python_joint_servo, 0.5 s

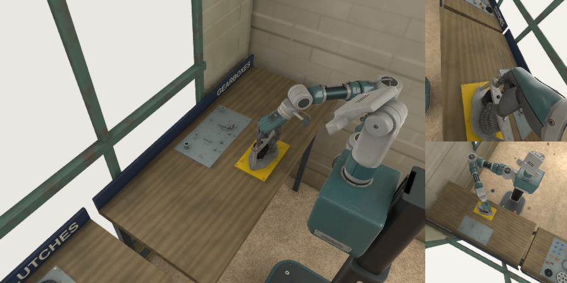R joints 77 88 -75 134 93 -54 -5, 387 -203 142, 1 1 -100, 65 76 1, 27, tips 15 17 124, 14 76 126, 7 43 74, -10 41 66, -21 39 60. Torso joints 650. Base. Camera 64 644 1091, 39 -56 -73, -82 -57 0
arm.servo_j([1.341, 1.542, -1.309, 2.342, 1.630, -0.945, -0.081])
arm.gripper.move(0.027)
arm.move_thumb(0.015, 0.017, 0.124)
arm.move_index(0.014, 0.076, 0.126)
arm.move_middle(0.007, 0.043, 0.074)
arm.move_ring(-0.010, 0.041, 0.066)
arm.move_little(-0.021, 0.039, 0.060)
torso.move(0.650)
base.move(0.000, 0.000, 0.000)

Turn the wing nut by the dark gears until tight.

arm.servo_j([1.341, 1.542, -1.308, 2.348, 1.632, -0.947, -0.078])
arm.gripper.move(0.025)
arm.move_thumb(0.016, 0.018, 0.124)
arm.move_index(0.015, 0.072, 0.125)
arm.move_middle(0.007, 0.044, 0.073)
